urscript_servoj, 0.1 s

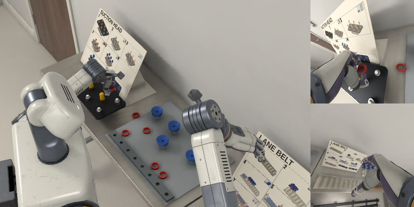R joints 100 34 -58 110 -106 112 -113, 500 -117 519, 0 0 -100, 100 0 0, 96, tips 15 -12 123, 21 106 124, 4 106 125, -13 107 122, -28 104 102. L joints -30 38 48 105 27 -74 37, 298 674 114, 0 0 -100, -48 -88 0, 17, tips 17 -25 106, 17 -68 108, 6 -45 63, -10 -42 56, -22 -42 51. Torso joints 840. Base. Camera 122 -775 1445, 18 69 -70, 96 -28 -3
servoj([1.7531, 0.5855, -1.0088, 1.9125, -1.8569, 1.9569, -1.9808]) # right
rq_move(0) # right
set_thumb([0.015, -0.012, 0.123]) # right
set_index([0.021, 0.106, 0.124]) # right
set_middle([0.004, 0.106, 0.125]) # right
set_ring([-0.013, 0.107, 0.122]) # right
set_little([-0.028, 0.104, 0.102]) # right
servoj([-0.5156, 0.6663, 0.8340, 1.8327, 0.4658, -1.2922, 0.6545]) # left
rq_move(210) # left
set_thumb([0.017, -0.025, 0.106]) # left
set_index([0.017, -0.068, 0.108]) # left
set_middle([0.006, -0.045, 0.063]) # left
set_ring([-0.010, -0.042, 0.056]) # left
set_little([-0.022, -0.042, 0.051]) # left
set_torso([0.840])
set_base([0.000, 0.000, 0.0000])

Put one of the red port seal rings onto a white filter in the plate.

servoj([1.7533, 0.5847, -1.0093, 1.9118, -1.8572, 1.9572, -1.9810]) # right
servoj([-0.4729, 0.7275, 0.8704, 1.6910, 0.4275, -1.3224, 0.7232]) # left
rq_move(251) # left
set_thumb([0.017, -0.030, 0.104]) # left
set_index([0.018, -0.062, 0.105]) # left
set_middle([0.007, -0.044, 0.063]) # left
set_ring([-0.011, -0.042, 0.056]) # left
set_little([-0.021, -0.041, 0.052]) # left
set_base([0.000, 0.000, -0.0001])
